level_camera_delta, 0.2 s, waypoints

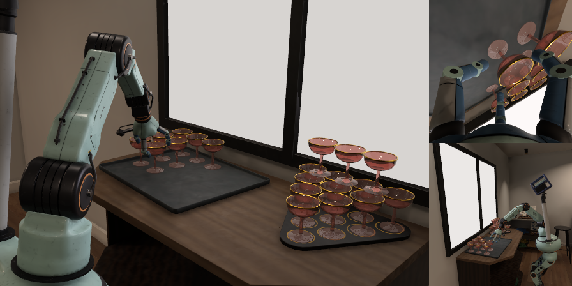R -230 467 1540, 8 87 49, 15 -50 86, 95, tips 0 -32 147, 58 34 147, -58 33 147. Base. Camera 581, 0 28 96, 100 -2 0

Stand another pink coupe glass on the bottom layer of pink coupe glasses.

R502517514500500500501t500500500i500499500m499500500
